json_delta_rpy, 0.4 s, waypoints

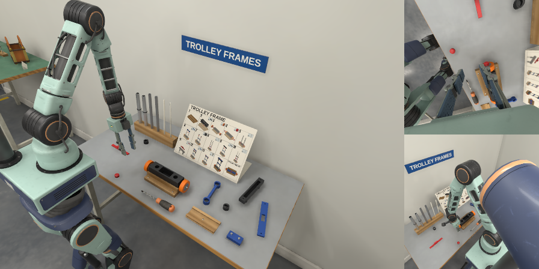R 349 27 170, 3 -14 -99, 100 -7 4, 46. Base. Camera -261 -759 974, 69 41 -60, 55 -83 6

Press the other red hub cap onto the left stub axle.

{"arm": {"position": {"x": -33.2, "y": 13.9, "z": -50.0}, "rotation": {"roll": 23.8, "pitch": -3.2, "yaw": -5.1}}, "base": {"forward": 0.1, "left": 0.1, "turn_left": 0.0}}
